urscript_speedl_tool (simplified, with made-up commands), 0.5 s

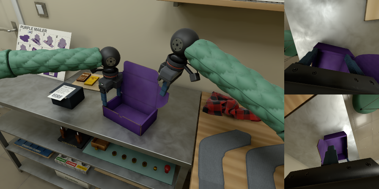R 99 366 542, -19 98 10, -56 -3 -83, 0. L -122 485 655, -1 100 1, 55 0 83, 89. Base. Camera 563, 3 57 82, 100 -5 0

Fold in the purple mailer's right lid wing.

right: speedl(in_tool([0.004, -0.130, 0.031, -0.15, -0.05, 0.05]), a=5)
right: rq_move(255)
left: speedl(in_tool([0.001, 0.000, 0.001, 0.00, 0.00, 0.00]), a=5)
left: rq_move(49)
set_base([0.000, 0.000, -0.002])
